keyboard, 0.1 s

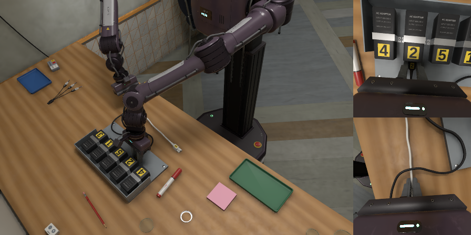R -287 927 915, 21 94 -27, -80 0 -60, 5. L -240 928 614, -14 98 -16, -71 1 70, 21. Base. Camera 957, -7 75 66, 100 9 0

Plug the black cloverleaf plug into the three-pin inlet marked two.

R> x5 L> x20
